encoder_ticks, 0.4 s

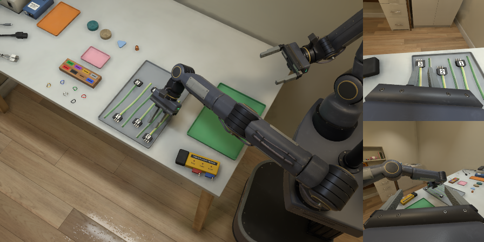R joints 26 2 -7 151 97 66 12, 352 -150 286, 73 68 -10, 68 -73 2, 110. L joints -17 93 14 23 99 -86 109, 698 103 61, 25 69 -68, 94 -34 0, 22. Torso joints 510. Camera 383 729 1358, 15 -46 -88, -93 -37 4
2345,2070,1969,3768,3148,2796,2179,110,1850,3102,2206,2315,3176,1065,3291,22,510

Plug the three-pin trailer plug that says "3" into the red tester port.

2345,2070,1969,3768,3149,2795,2179,110,1867,3107,2206,2324,3173,1081,3304,22,510
